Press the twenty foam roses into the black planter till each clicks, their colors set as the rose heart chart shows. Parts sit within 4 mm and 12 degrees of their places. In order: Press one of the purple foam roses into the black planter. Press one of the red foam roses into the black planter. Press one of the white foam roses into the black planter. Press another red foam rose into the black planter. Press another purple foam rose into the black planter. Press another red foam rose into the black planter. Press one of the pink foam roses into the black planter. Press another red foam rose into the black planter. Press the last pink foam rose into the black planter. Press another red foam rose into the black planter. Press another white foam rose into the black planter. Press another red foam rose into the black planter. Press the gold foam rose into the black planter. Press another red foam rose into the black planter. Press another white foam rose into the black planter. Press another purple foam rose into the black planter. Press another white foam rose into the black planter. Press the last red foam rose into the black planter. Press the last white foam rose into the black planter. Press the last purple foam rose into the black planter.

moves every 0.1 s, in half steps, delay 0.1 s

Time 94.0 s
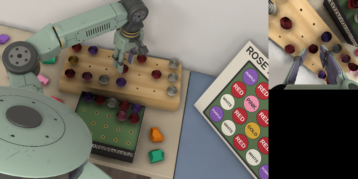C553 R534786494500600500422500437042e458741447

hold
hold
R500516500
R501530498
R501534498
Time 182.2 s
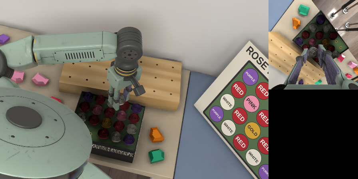C553 R527772443501600501419501442031e442732435

R420510426e425520442
R431520439497502501500e431502432
R445530452e443498435
R469534470497502501500
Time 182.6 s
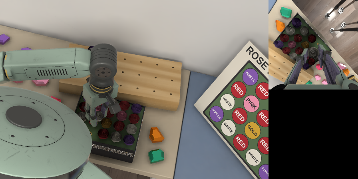C553 R512775429500600501418501443031e426735422

R490530490
R500518500
R500506500
hold
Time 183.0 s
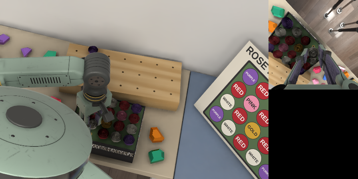C553 R510779427500600500417500444031e421737418

hold
hold
R500504500
R498510499
R498520499
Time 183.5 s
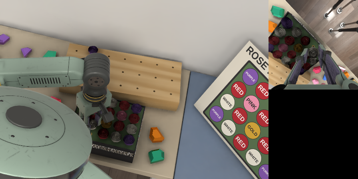C553 R509780427500600500417500444031e421737418

R500526500
R502530501
R501534498
R501530498
